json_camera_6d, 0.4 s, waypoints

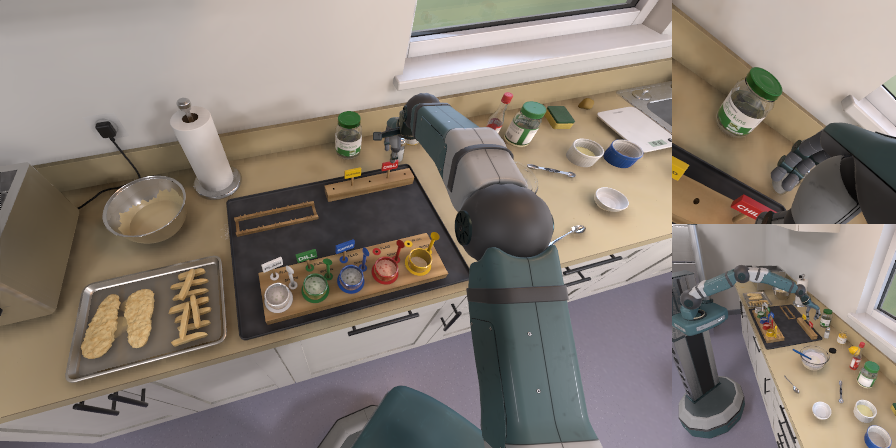R 154 -198 879, 0 58 82, -5 -82 57, 32, tips 15 23 124, 24 70 126, 7 70 125. Base. Head 40 55. Camera 738, 0 -58 -82
{"arm": {"position": [0.154, -0.198, 0.879], "rotation": [-0.999, 0.041, -0.031, -0.052, -0.817, 0.574], "gripper": 0.032, "thumb": [0.015, 0.023, 0.124], "index": [0.024, 0.070, 0.126], "middle": [0.007, 0.070, 0.125]}, "base": [0.000, 0.000, 0.000], "head": [0.696, 0.954]}

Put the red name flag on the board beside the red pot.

{"arm": {"position": [0.154, -0.174, 0.915], "rotation": [-0.999, 0.041, -0.029, -0.051, -0.817, 0.575], "gripper": 0.032, "thumb": [0.015, 0.022, 0.124], "index": [0.024, 0.070, 0.126], "middle": [0.007, 0.071, 0.125]}, "base": [0.000, 0.000, 0.000], "head": [0.695, 0.954]}
